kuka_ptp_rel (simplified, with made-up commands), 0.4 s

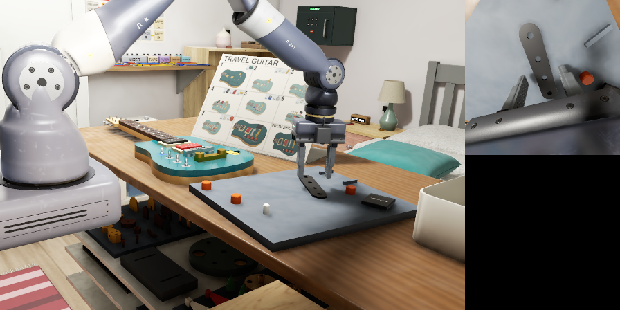R joints 16 58 64 -1 58 -72, 601 -168 54, 0 0 -100, 83 -55 0, 54. Torso joints 526. Base. Camera -177 -809 354, 62 74 -26, 78 -63 4

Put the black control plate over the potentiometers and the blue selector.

PTP_REL {A1 -0.14, A2 0.61, A3 -0.14, A4 0.05, A5 -0.40, A6 0.11}
GRIP(47.9)
